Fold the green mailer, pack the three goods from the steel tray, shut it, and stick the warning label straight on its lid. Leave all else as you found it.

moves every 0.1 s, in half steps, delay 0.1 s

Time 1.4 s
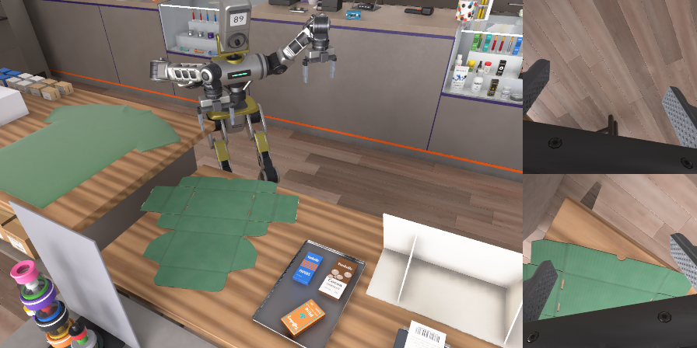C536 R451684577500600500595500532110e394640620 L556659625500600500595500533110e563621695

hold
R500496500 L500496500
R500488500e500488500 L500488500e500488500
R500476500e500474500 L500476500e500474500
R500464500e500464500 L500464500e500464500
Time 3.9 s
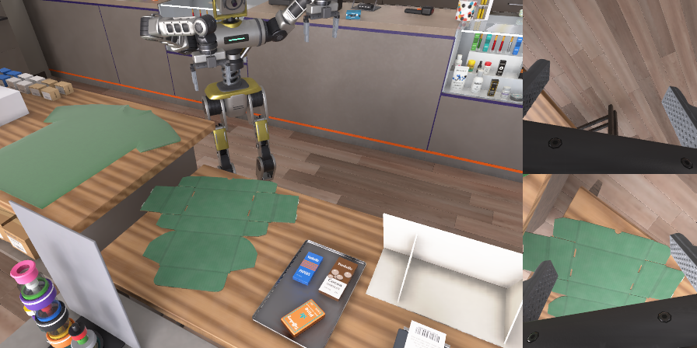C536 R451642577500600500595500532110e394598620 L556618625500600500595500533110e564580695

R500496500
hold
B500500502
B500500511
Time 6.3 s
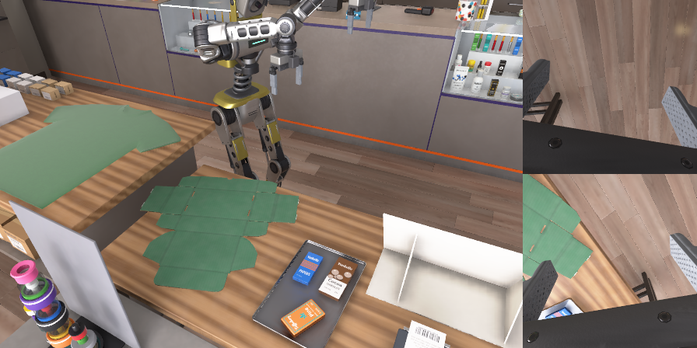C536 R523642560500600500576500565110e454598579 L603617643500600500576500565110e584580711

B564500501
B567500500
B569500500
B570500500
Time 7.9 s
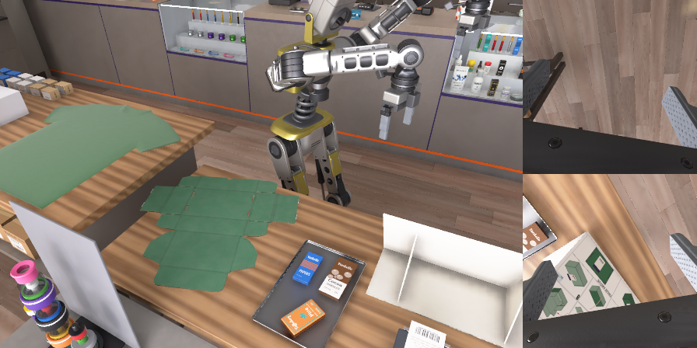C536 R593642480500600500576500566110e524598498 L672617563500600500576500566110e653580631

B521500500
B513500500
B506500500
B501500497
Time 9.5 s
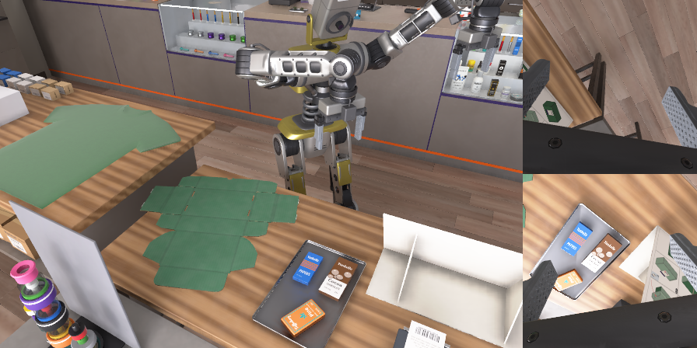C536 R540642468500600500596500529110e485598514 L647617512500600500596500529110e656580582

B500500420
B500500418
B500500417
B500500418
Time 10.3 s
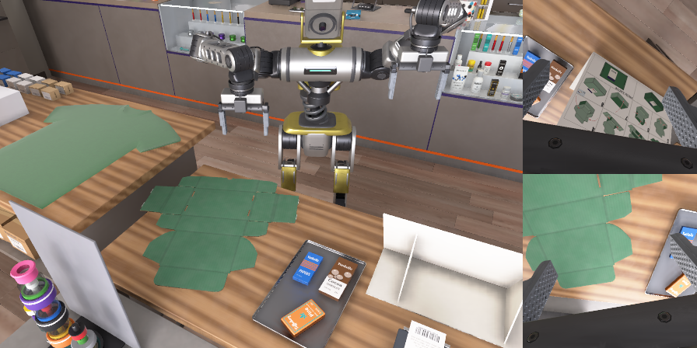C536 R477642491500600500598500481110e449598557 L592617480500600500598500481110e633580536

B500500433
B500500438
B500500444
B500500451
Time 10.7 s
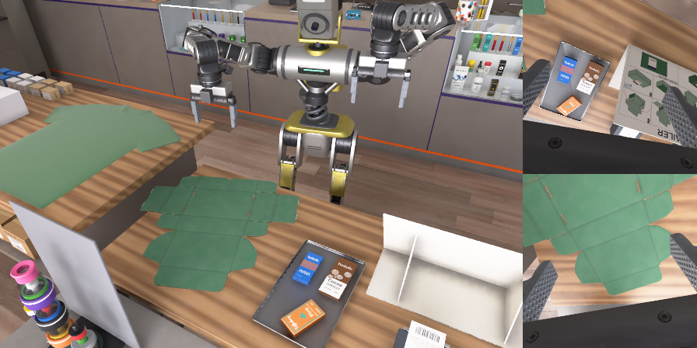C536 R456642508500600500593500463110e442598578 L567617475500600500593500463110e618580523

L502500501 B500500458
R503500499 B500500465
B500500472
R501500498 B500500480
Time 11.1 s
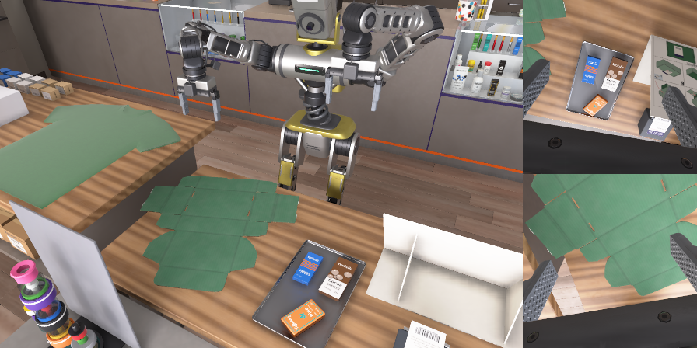C536 R446642519500600500588500452110e439598590 L553617474500600500588500453110e609580516

B500500489
R503500499 L503500499
R503500499
hold
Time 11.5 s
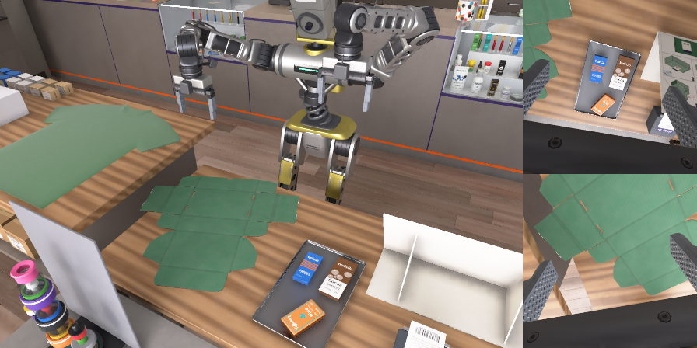C536 R445642521500600500587500451110e439598592 L550617474500600500587500451110e608580515

hold
hold
hold
R504502499499500497500
R512504496498500495500
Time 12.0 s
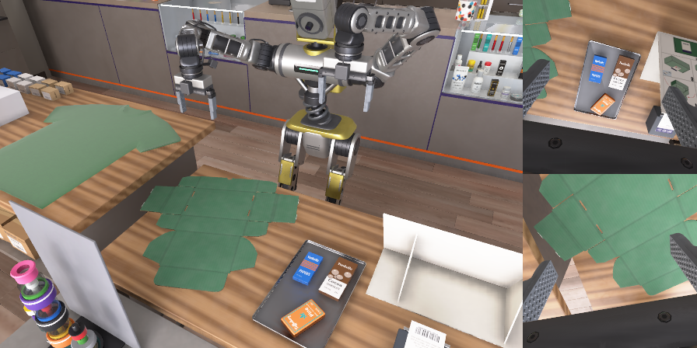C536 R445642521501600500587499451110e439598592 L550617474500600500587500451110e608580515

R520506492495500490500
R529508489495500485500e497504501
R538510488492500480500e497502503
R550510486490500475500e496502505
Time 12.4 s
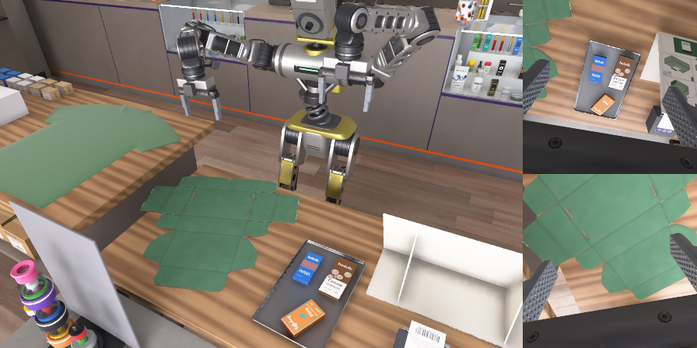C536 R452644519511599495586488451110e439599592 L550617474500600500587500451110e608580515

R559508485490502469500e494508506
R566504483489506464500e492512506
R573498481489508460500e491512507
R580492480489510454500e490512509
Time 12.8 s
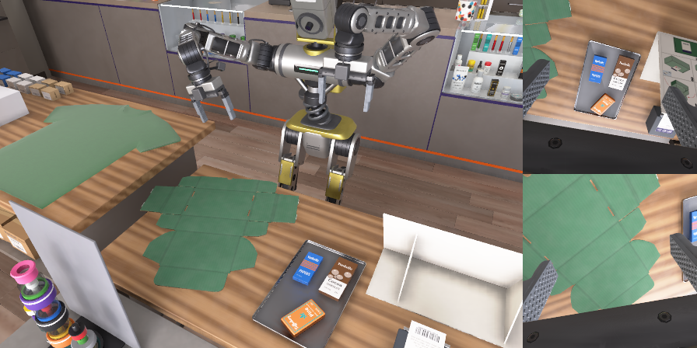C536 R466645515536592487578463450110e437601594 L550617474500600500587500451110e608580515

R584484479489512449500e488516509
R583474481492518446500e488516510
R580464480494522440500e487518512
R574456478497526437500e487520512
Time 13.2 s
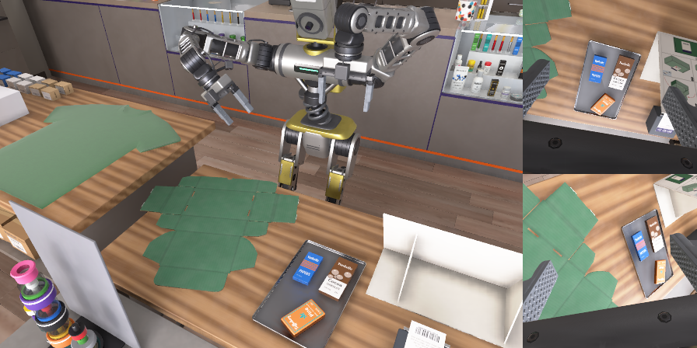C536 R484639511567570475550433445110e435604596 L550617474500600500587500451110e608580515

R563448474502530435500e489518513
R551442471507534432500e489518513
R534440470512538430500e486522514
R517442464519544428500e486524516
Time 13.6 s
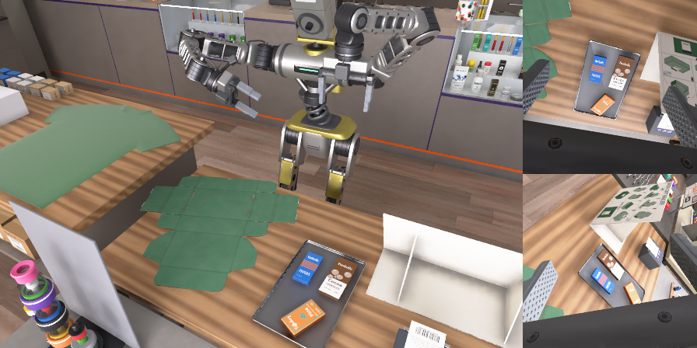C536 R495627505584533457497424435110e432608598 L550617474500600500587500451110e607580515

R497450456529548425500e489520513
R475460444541552421500e491522507
R453474430557556412500e494524500
R435490419570558400500e498524489
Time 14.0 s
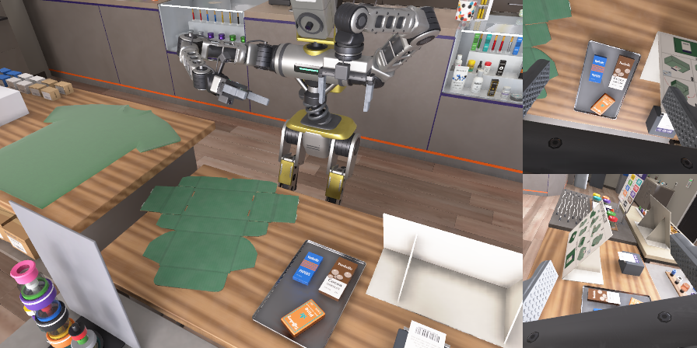C536 R491619493572503430435468432110e430613600 L550617474500600500587500451110e608580515

R430508417574554395500e500524481
R429524426574548395500e502526475
R430538434570546393500
R435550445566546394500
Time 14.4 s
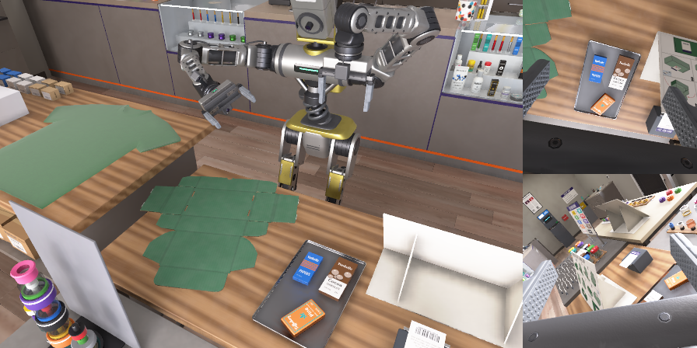C536 R475623476541503409426560469110e431618595 L550617474500600500587500451110e608580515

R443564456565546396500
R454576469563544395500
R463584480562546399500
R474590491561546401500
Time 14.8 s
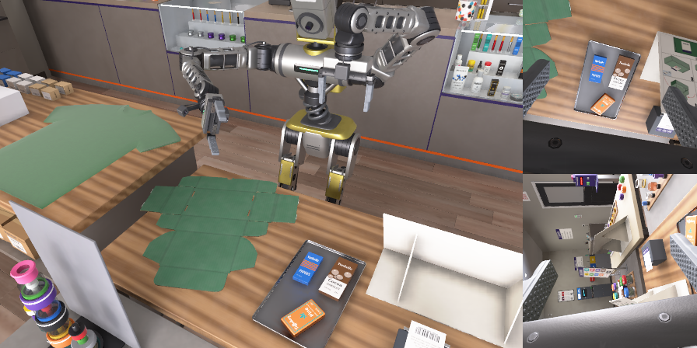C536 R465639469520526406492596525110e432623590 L550617474500600500587500451110e608580515

R486592503560546405500e508524477
R497592514560546411500e509518482 Le500500500
R502590524559548419500
R505592534558548427500
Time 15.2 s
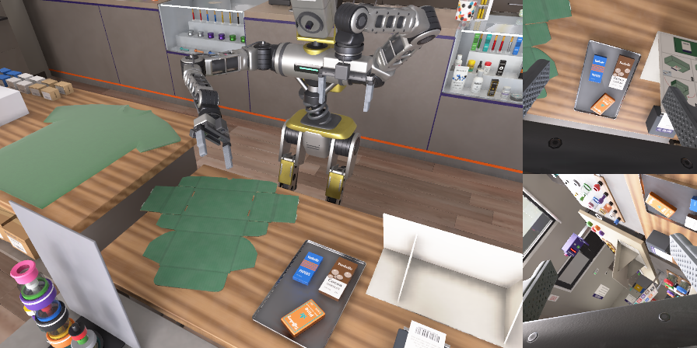C536 R464660472516556418563558552110e434629586 L550618474500600500587500451110e608580515

R499592544559550436500
R487598555559550447500e503532499
R470598566557550461500e499538504 Le500500500
R454600575554548475500e495536513
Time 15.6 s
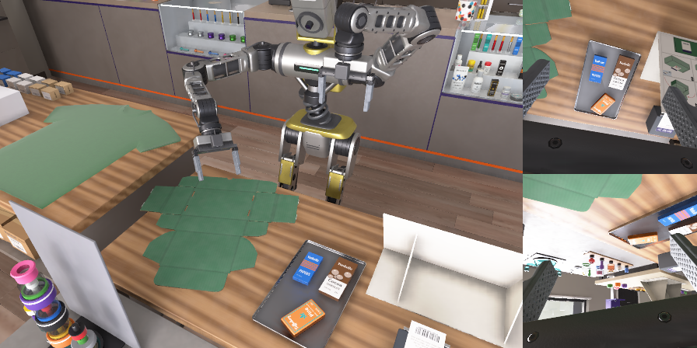C536 R461680483517580442594505534110e434635585 L550617474500600500587500451110e608579515

R442594579551542489500e495532515
R435582581546538497500e494524517
R436574579540534502500e494524517
R441560575535530504500e495520515
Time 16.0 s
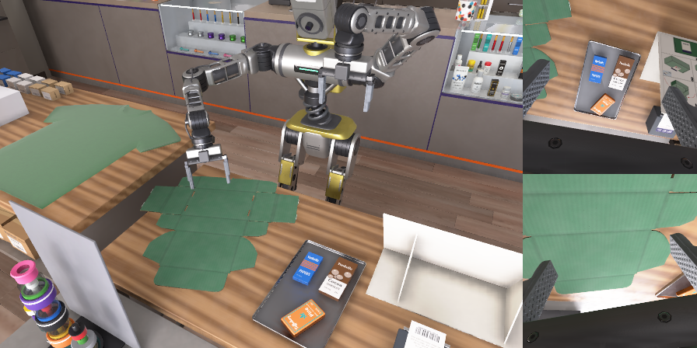C536 R447699501508595469600493504110e433641589 L550617474500600500587500451110e608580515

R450550569530526506500e495518513
R458540559525522507500e496516516
R468530548519518505500
R477520534516512504500
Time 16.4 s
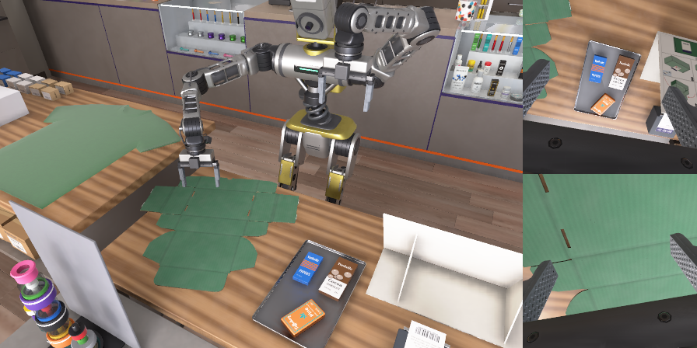C536 R438708514500599487599498485110e432645593 L550617474500600500587500451110e608580515

R486512522509508503500
R494506511
hold
hold
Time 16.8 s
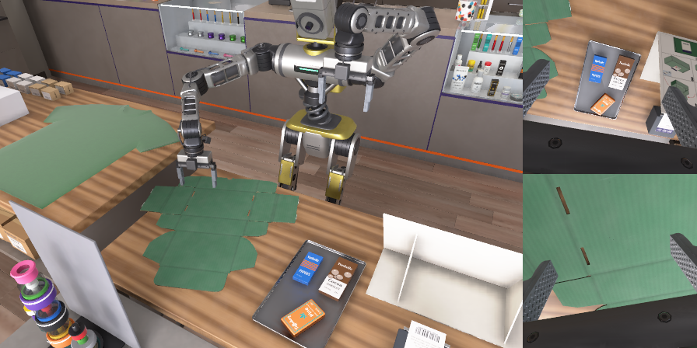C536 R436710517498600491598500482110e432645593 L550617474500600500587500451110e608580515

hold
hold
hold
R501498498
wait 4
L496502501499498502500
L487508500501496503500
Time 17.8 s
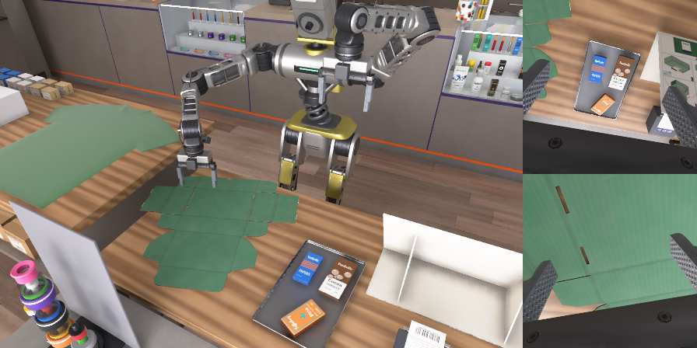C536 R436710517498600491598500482110e432645593 L550617474500600500587500451110e608580515

L478512501502492505500
L467518503503488510500
L460522505502484511500
L451526506504482512500
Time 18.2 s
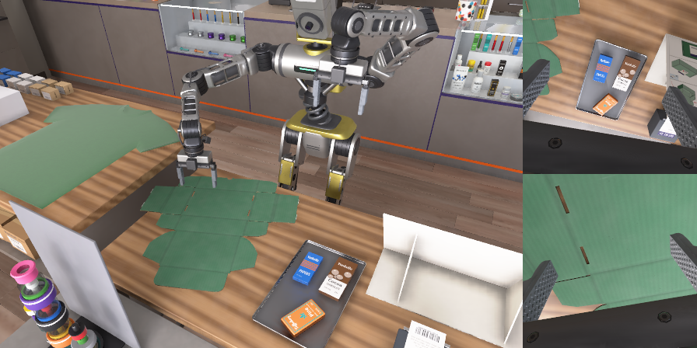C536 R436710517498600491598500482110e432645593 L545620475494600501590506458110e606581513

L442530507507478515500
L435534511510474519500
L429538515512470519500
L421540518516466521500e476512489
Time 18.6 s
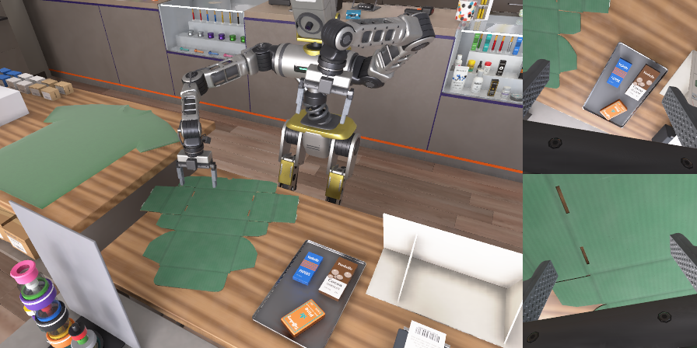C536 R436710517498600491598500482110e432645593 L532627477482598505595519475110e602584510

L415540523520462522500
L411542528524458521500
L408542533530452523500
L406542536536448524500
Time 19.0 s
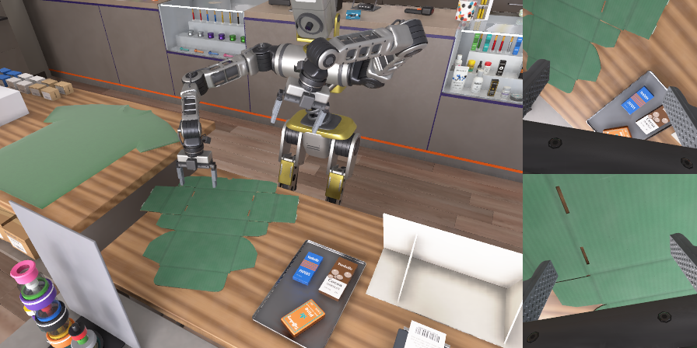C536 R436710517498600491598500482110e432645593 L513636482465593513593534509110e596587507

L405540540543446522500
L404538542548444519500
L404538542555440520500
L409536542560436517500
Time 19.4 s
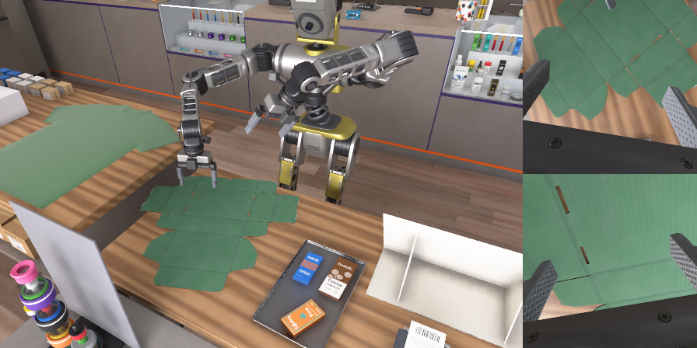C536 R436710517498600491598500482110e432645593 L492645491444580522574536557110e589594503

L413534541567434514500
L417532540572434511500e470542483
L423534536578432509500e472546484
L430536530580432508500e471548485
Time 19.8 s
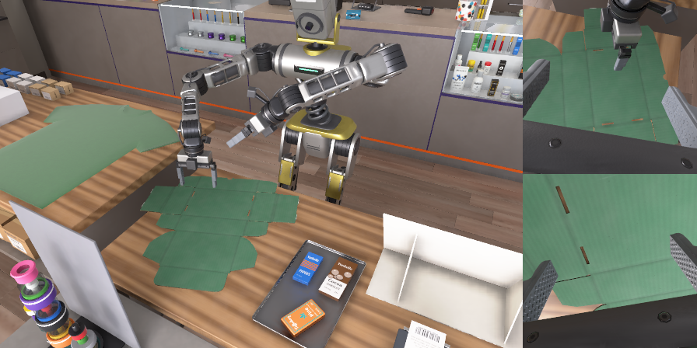C536 R436709517498600491598500482110e432645593 L473653500425561526533500594110e582602500

L437538526585432505500e470546489
L446540521588430504500e472550490
L452542515590430503500
L460542505592428503500
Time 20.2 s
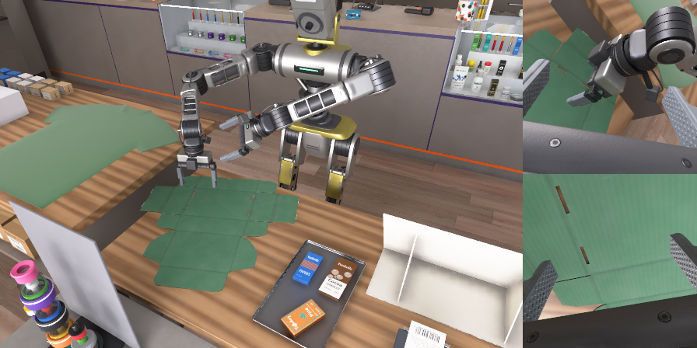C536 R436710517498600491598500482110e432645593 L460661505412544516485441579110e575613498

L469542497595426502500e474552497
L478544486594424504500e479548499
L487544476593422506500e478548501
L497546467593420506500e485548501
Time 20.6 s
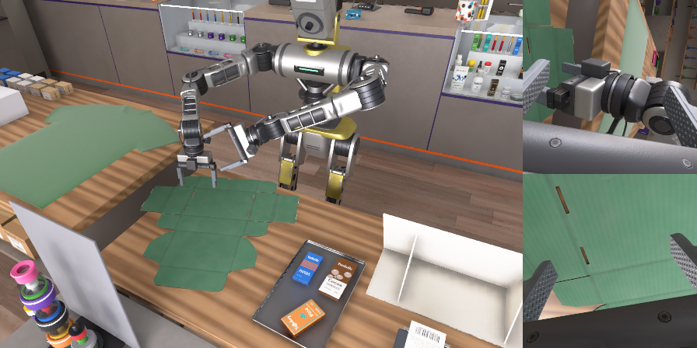C536 R436710517498600491598500482110e432645593 L454671503408537493462408505110e570624498

L507550462593416506500e482544504
L519554458591414507500e486540503
L532558458587412506500e485540505
L544562467582410502500e487540506
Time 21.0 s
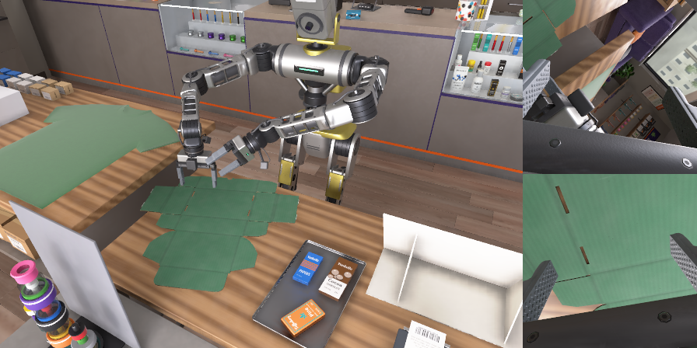C536 R436709517498600491598500482110e432645593 L457682495419548466490432428110e567633499

L551564476577412500500e489536507
L558562487573414497500e496532505
L561558501568418495500e494528506
L563556514561422490500e491528507
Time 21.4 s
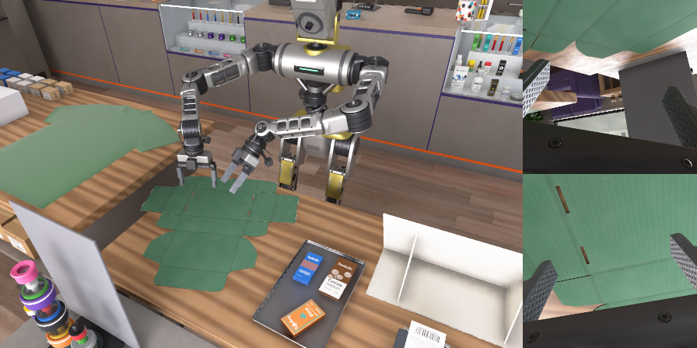C536 R436710517498600491598500482110e432645593 L468696490447573456547481413110e566640500

L561548524553430487500e498526506
L559540532548436485500e498524506
L554532534541444485500e496520505
L547526536536452483500
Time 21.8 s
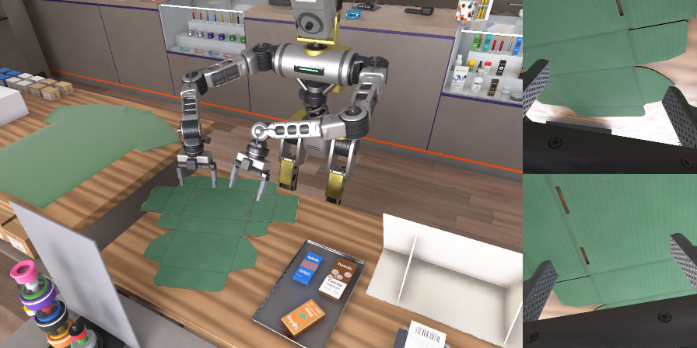C536 R436710517498600491598500482110e432645593 L482705496476592469584504446110e565646501

L540520536531458484500
L533512533526466486500
L528508527519474488500
L520504520514480490500
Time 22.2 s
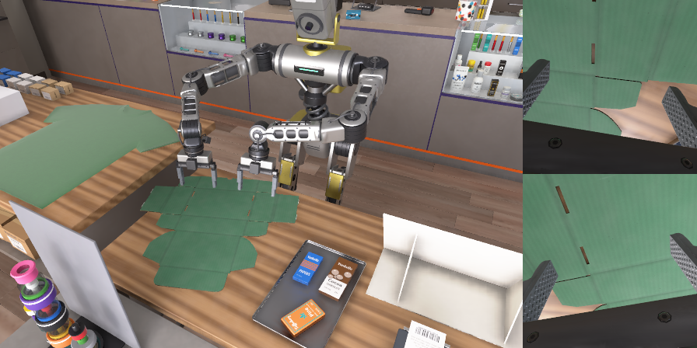C536 R436710517498600491598500482110e432645593 L490709504493599485596503474110e565649502

L514502515511488493500
L507502509506494496500
hold
hold
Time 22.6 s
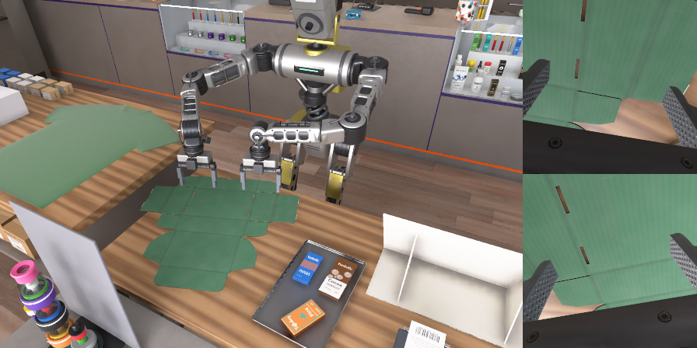C536 R436710517498600491598500482110e432645593 L493710507499600491598500482110e565649502

R500526500502500501460 L500524500500500500460
R501550503502500501460 L500548500500500500460
R501560503500500500460 L500560500500500500460
R501558503500500500460 L500558500499500502460
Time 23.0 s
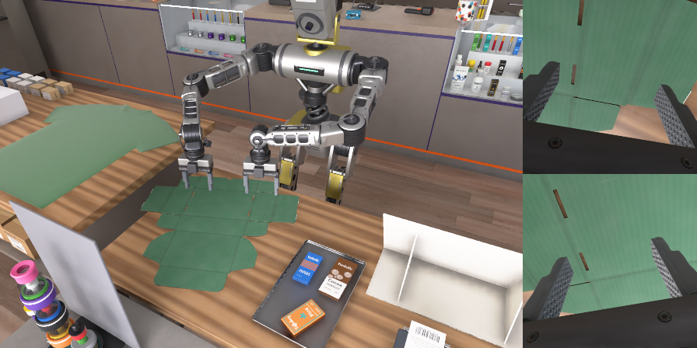C536 R436717517498600492598500482056e433649592 L493716507499600492598500482068e564654504

R501554503500500500460 L502552501499500502460
R500546500500500500470 L501546498500500500461
R498532499 L500534500
R502520501 L503520499500502500500
